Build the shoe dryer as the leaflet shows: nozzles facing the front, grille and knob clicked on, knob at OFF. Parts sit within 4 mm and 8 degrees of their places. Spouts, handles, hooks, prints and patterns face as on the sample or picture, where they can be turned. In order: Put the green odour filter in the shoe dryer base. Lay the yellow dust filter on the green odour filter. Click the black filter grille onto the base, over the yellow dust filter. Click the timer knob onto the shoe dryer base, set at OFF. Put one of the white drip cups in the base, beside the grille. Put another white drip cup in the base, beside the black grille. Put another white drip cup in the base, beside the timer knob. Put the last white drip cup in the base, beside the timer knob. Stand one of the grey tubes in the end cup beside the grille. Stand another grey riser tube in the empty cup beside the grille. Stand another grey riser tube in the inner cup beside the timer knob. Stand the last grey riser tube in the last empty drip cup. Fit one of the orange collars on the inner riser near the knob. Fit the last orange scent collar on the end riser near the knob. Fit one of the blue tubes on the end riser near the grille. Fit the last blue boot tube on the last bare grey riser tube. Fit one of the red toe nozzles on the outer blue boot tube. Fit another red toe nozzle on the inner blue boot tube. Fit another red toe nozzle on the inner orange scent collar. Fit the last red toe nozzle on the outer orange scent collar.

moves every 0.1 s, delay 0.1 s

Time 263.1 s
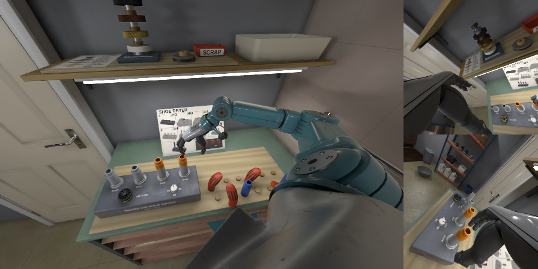C540 R497604346500600498400499492065t516506624i521587625m504587625e589555330 L453485312500600500567500426096t515512623i521394624m504394625e453483240

R557527488500480501500
R557528487500486500500e518444486
R557528487501493499500
R557527488501500499500
R556528488500506499500
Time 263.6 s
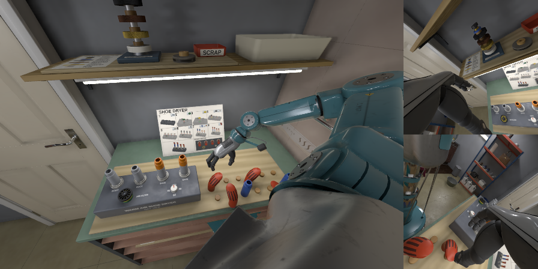C540 R528619339500600499404499472065t516506624i521587625m504587625e599528321 L453485312500600500567500426096t515512623i521394624m504394625e453483240

R551525489501510500500
R546522489501512499500e514494481
R538519490500511499500e515503481
R530516492500510499500e514506482
R522511494500508499500e510505486
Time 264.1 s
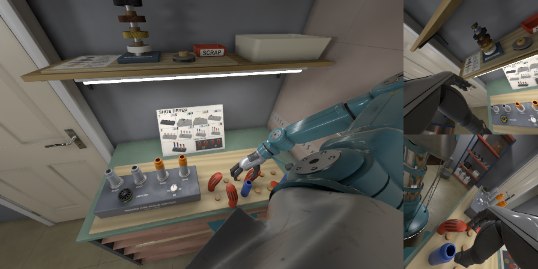C540 R549630334500600500401500490065t516506624i521587625m504587625e605525313 L453485312500600500567500426096t515512623i521394624m504394625e452483240

R515507496499505500500e507503490
R507504498e503502496
Re501501499
R500500499500500499500
hold
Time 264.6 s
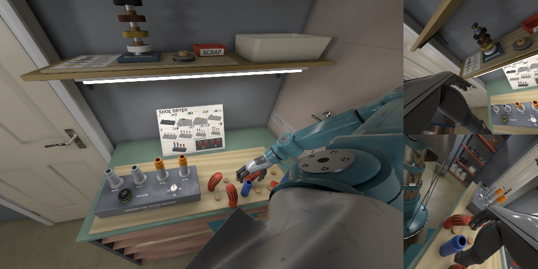C540 R555632333500600500400500496065t516506624i521587625m504587625e608526309 L453485312500600500567500426096t515512623i521394624m504394625e453483240

hold
R500511500t500503500i500497500m500497500
R499522501t500506500i500495500m500495500e500519506
R499528501i500495500e500526506
R499529500t499505500i500495500m500495500e498524508
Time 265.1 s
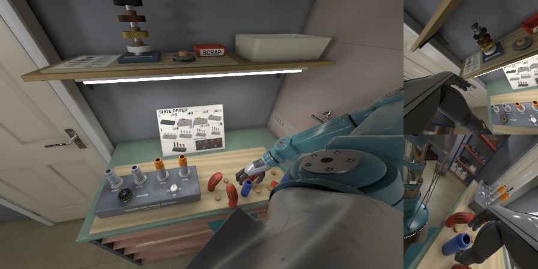C540 R554638333500600500400500496059t516510624i521583625m504584625e608530310 L453485312500600500567500426096t515512623i521394624m504394625e453483240

R500523500t499504500i500495500m500495500e497519507
R500515500t500504500i500495500m500495500e498512504
R500508500t500504500i500495500m500495500
R500503500t500504500i500495500m500495500
Rt500504500i500495500m500495500
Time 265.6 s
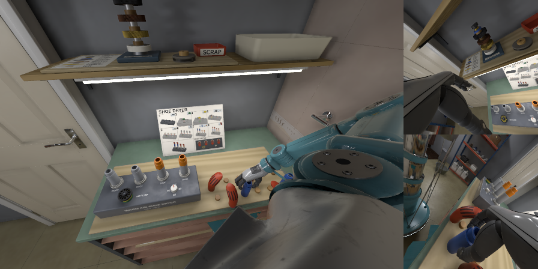C540 R554647333500600500400500496046t515516624i521576625m504576625e607539313 L453485312500600500567500426096t515512623i521394624m504394625e453483240

Rt500504500i500495500m500495500
Rt500504500i500495500m500495500
Rt500504500i500495500m500495500
Rt500504500i500495500m500495500
Rt500499500i500500499m500495500
